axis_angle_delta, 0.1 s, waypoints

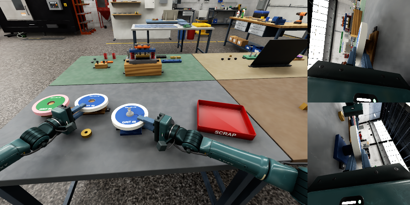R 526 15 930, 55 83 0, 0 0 100, 16. L 638 278 921, 90 -43 -10, -9 5 -99, 16. Base. Head -4 36. Camera 117 -6 1315, 81 -6 -59, -7 -100 0

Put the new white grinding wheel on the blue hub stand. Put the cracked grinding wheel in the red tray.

right position: 0.0 0.0 1.5; rotation: 0.60 -0.79 0.15 0.2; gripper: 0.0
left rotation: 0.25 0.97 0.04 1.1; gripper: 0.1
base: 0.0 0.0 0.0
head: -0.2 -0.1
